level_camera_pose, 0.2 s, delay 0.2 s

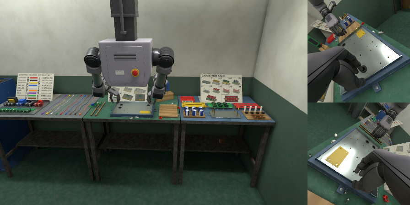R -23 735 1676, 3 100 0, -100 3 6, 20, tips 15 29 125, 22 64 126, 5 65 125, -12 65 122, -32 66 110. L -378 734 1698, -3 100 1, -100 -3 7, 20, tips 15 -29 124, 22 -64 126, 5 -64 125, -12 -65 122, -32 -65 109. Base. Camera 1599, 0 40 92, 100 1 0
R494684669503600500400503506020t500500500i500500500m500500500r500500500l500500500 L406684674497600501400497507020t500500500i500500500m500500500r500500500l500500500 B500500500

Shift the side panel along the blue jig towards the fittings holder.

R494685669503600500400503506020 L405685674497600501400497507020r500501500
